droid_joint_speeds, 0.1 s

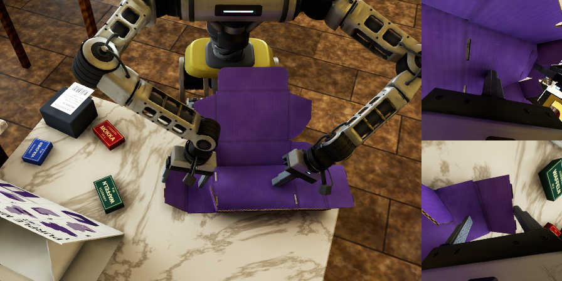R joints 97 22 -124 101 -94 75 78, 405 -143 47, 1 -30 -96, 2 -96 30, 92. L joints 67 54 -100 103 -76 38 34, 392 119 16, 2 -63 -78, 1 -78 63, 0. Torso joints 422. Base. Camera 984 -91 987, -61 2 -80, 1 100 2

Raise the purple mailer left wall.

[0.00, 0.64, 0.06, 0.27, -0.07, -0.45, -0.33, 0.18, -0.01, 0.01, 0.01, -0.01, 0.02, 0.00, -0.03, 1.00, 0.000, 0.000, 0.000, 0.00]
